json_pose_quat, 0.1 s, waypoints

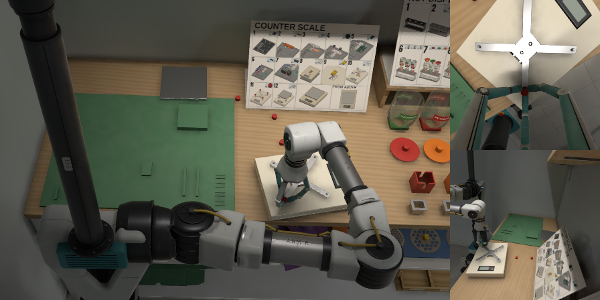R 320 -470 841, -1 0 -100, -90 -44 0, 12, tips 0 -13 198, 11 6 198, -10 7 198. Base. Camera -463 -222 2161, 59 -5 -81, -2 -100 5
{"arm": {"position": [0.320, -0.470, 0.841], "rotation": [0.000, -0.848, 0.531, 0.004], "gripper": 0.012, "thumb": [0.000, -0.013, 0.198], "index": [0.011, 0.006, 0.198], "middle": [-0.010, 0.007, 0.198]}, "base": [0.000, 0.000, 0.000]}

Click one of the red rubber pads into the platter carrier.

{"arm": {"position": [0.319, -0.470, 0.844], "rotation": [0.000, -0.847, 0.532, 0.001], "gripper": 0.000, "thumb": [0.000, 0.001, 0.193], "index": [-0.007, -0.005, 0.190], "middle": [0.007, -0.006, 0.190]}}
